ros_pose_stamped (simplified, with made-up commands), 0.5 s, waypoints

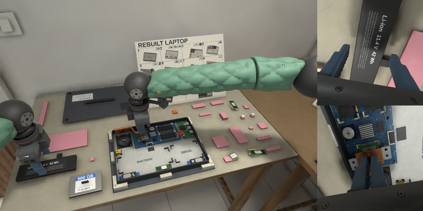R 794 182 58, 0 -1 -100, -100 1 0, 5. L 743 520 55, 0 0 -100, 100 -1 0, 69. Camera 286 254 635, 72 -20 -66, -26 -97 1
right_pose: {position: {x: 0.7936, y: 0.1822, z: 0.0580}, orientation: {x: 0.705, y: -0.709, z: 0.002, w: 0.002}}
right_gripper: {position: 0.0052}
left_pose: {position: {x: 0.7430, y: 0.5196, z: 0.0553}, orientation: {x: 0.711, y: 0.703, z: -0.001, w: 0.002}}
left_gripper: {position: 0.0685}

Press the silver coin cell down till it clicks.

right_pose: {position: {x: 0.7933, y: 0.1822, z: 0.0388}, orientation: {x: 0.705, y: -0.709, z: 0.002, w: 0.001}}
right_gripper: {position: 0.0000}
left_pose: {position: {x: 0.7431, y: 0.5196, z: 0.0552}, orientation: {x: 0.711, y: 0.704, z: -0.001, w: 0.002}}
